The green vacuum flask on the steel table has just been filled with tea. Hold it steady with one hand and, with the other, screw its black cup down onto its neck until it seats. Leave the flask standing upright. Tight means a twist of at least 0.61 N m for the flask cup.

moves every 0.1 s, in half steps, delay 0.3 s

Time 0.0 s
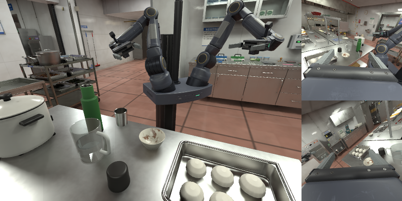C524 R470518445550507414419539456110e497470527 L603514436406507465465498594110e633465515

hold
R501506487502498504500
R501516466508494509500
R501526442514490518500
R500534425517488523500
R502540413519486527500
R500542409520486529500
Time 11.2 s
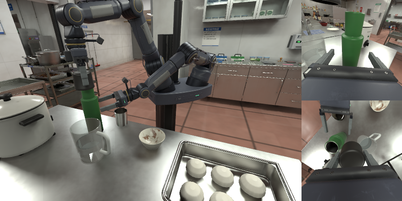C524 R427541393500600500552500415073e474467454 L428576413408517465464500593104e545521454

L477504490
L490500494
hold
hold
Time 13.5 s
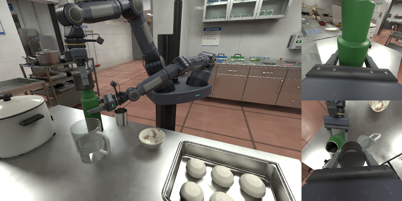C524 R427541393500600500552500415073e474467454 L416579408408518465464499593072e537539458

hold
R492498530
R482498556
R476498575
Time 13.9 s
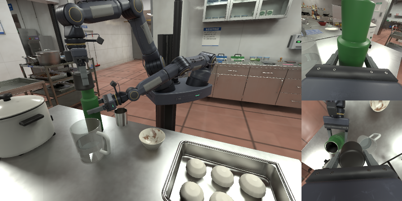C524 R427541393500600500552500415073e474467454 L416579408408518464464500593072e537539458

R478500574
R481506558
R488510538
R497506519
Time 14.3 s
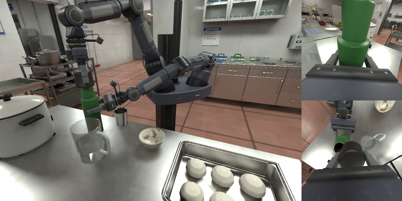C524 R424541402500600499552499415073e474465461 L416579408408518464464500593072e537539458

hold
R501498501
hold
hold
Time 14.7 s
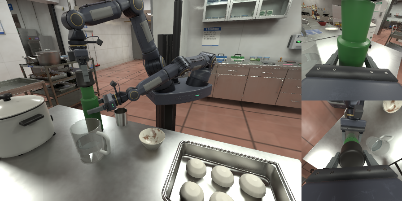C524 R420543410500600500552500415073e474463465 L416579408408518464464500593072e537539458

hold
R502500504
R502502504
R500506503500486500500
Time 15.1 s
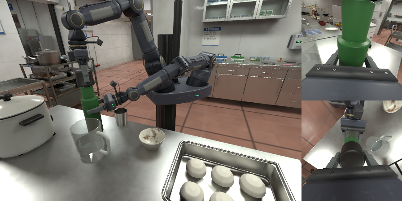C524 R420543410500600500552500415073e474463465 L416579408408518464464500593072e537539458

R501508501500464500500
R503510503501440501500
R502508504500416503500
R502508504499404501500
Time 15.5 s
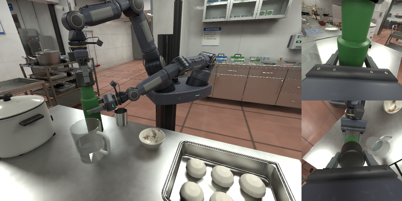C524 R420544410500600500555500417073e474464464 L416579408408518464464500593072e537539458

R501508501500400500500
R501510501500400500500
R501510501499398501500
R502510504499400501500
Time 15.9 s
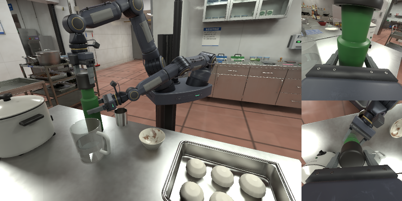C524 R420546411500600500592500460073e474464464 L416579408408518464464500593072e537539458

R502510504500398503500
R501510501501398501500
R501508501500398500500
R501508501500398500500
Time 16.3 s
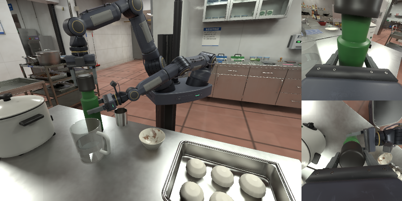C524 R420549410500600500594500533073e473464463 L416579408408518464464500593072e537539458

R503510503499398501500 L502498504499500501500
R503510503499398501500
R503508503500400500500
R503510503500398500500
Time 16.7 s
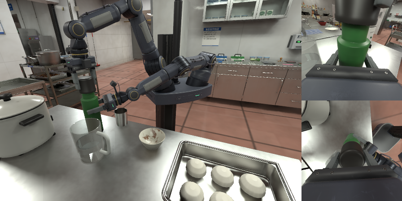C524 R420551410500600500546500589073e472465463 L416579408408518464464500593072e537539458

R503510503500398500500 L502498504
R503508503500420500500
R503508503500462500500
R503508503
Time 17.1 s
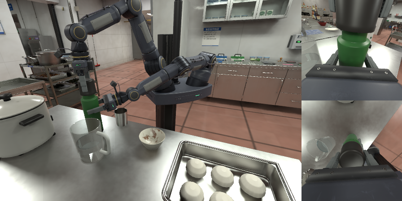C524 R420554410500600500472500596073e472465462 L416579408408518464464500593072e537539458

R502506504
R502506504
R503508503
R503508503 L503498503
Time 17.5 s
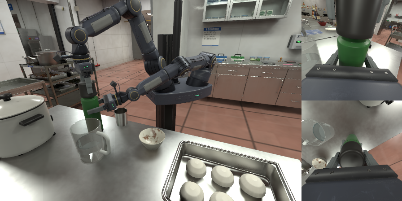C524 R420556410499600500440500580073e471465462 L416579408408518464464500593072e537539458

R501498501
R503498503
hold
hold
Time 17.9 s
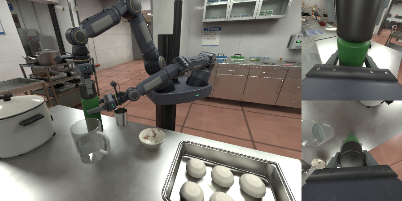C524 R420557410499600500440500580073e471465462 L416579408408517464464500593072e537539458

hold
L502498504
R503498503500506497500
R503498503500526497500
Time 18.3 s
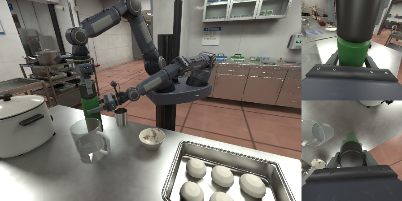C524 R420557410499600500440500580073e471465462 L416579408408517464464500593072e537539458

R503498503500550497500
R503498503500580497500
R503498503500600497500
R503498503499610499500
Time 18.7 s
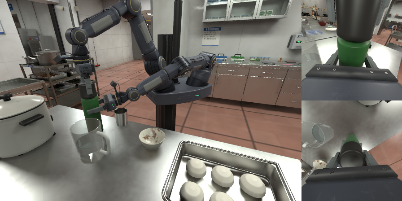C524 R420557410499600500446500584073e471465462 L416579408408517464464500593072e537539458

R503498503499612499500
R503498503499610499500
R504498501499610499500
R503498500497612497500
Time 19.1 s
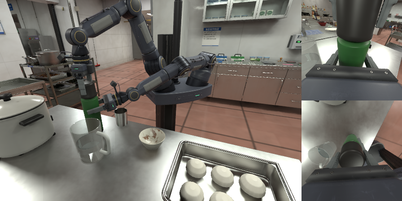C524 R420557410499600500511500599073e472465461 L416579408408517464464500593072e537539458

R501498501497610497500
R501498501497612497500
R503498500499610499500
R503498500499610499500
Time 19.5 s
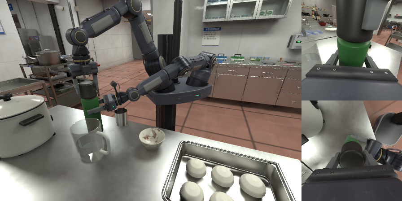C524 R420557411499600501580500560073e472465460 L416579408408517464464500593072e537539458

R501498501497610500500
R501498501497612500500
R501498501497612500500
R500500500497608500500
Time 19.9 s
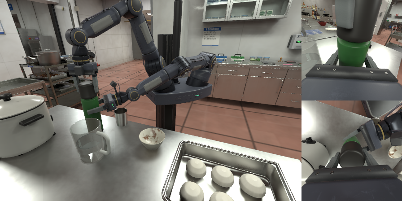C524 R420557411500600501599500483073e473465459 L416579408408518464464500593072e537539458

R500500500497612500500
R499500501497612500500
R500500503497610500500
R500500503500610500500
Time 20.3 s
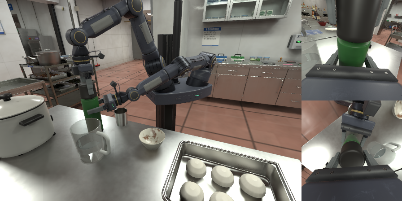C524 R421558411500600501556500417073e473465459 L416579408408517464464500593072e537539458

R500500503500612500500
R500500503500612500500
R500500503500610500500
R500502503500610500500
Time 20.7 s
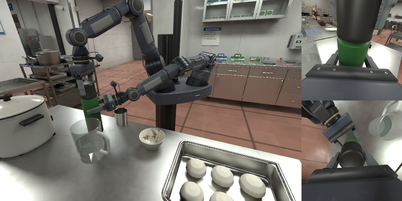C524 R421558410500600500477500403073e474465457 L416579408408517464464500593072e537539458

R502502504500610500500
R502502504500610500500
R502504504500606500500e513504477
R502504504500590500500
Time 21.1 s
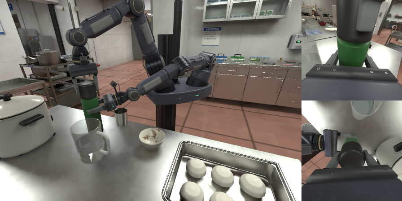C524 R420558410500600500413500450073e476465456 L416579408408517464464500593072e537539458

R503504503500572500500
R502506504500552500500
R502506504500534500500
R503506503500528500500
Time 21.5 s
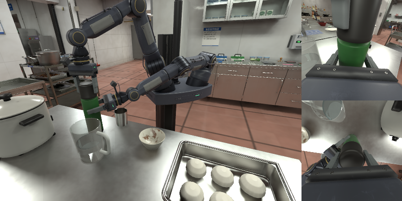C524 R420558410500600500403500523073e478466453 L416579408408517465464500593072e537539458

R503506503500528500500
R503506503500530500500
R503506503499530499500
R503506503499532499500
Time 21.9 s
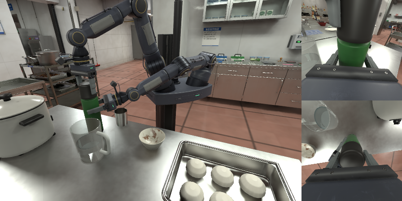C524 R420558410500600500414500551073e479466451 L416579408408517465464500593072e537539458

R503506503499530499500
R501506501499524499500
R503506500499518499500
R500498503500496500500 L502498504500500500500
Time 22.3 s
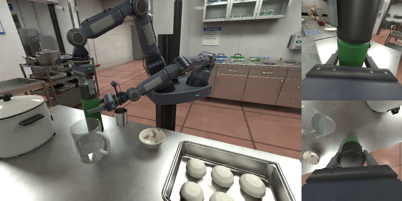C524 R420558411500600501426500567073e480466450 L416579409408517466465500594072e538539458

hold
R502498504 L502498504
hold
hold
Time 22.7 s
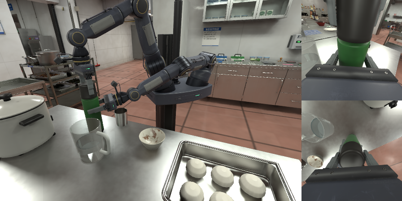C524 R420558411500600501431499573073e480466450 L417579409408517466465500594072e538539458

R502498504500500500500 L502498504500500500500
hold
hold
hold
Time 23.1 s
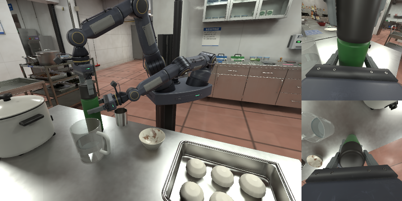C524 R420558410500600500431500572073e480466450 L416579409408517465465500594072e537539458

R502498504500500500519 L502498504500500500538
hold
hold
R501498501
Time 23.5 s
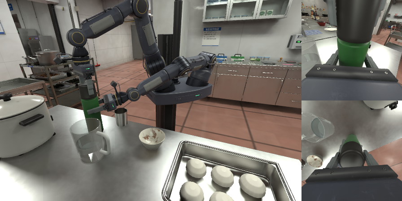C524 R420558410500600500431500572073e480466450 L416579409408517465465500594072e537539458

hold
hold
hold
hold
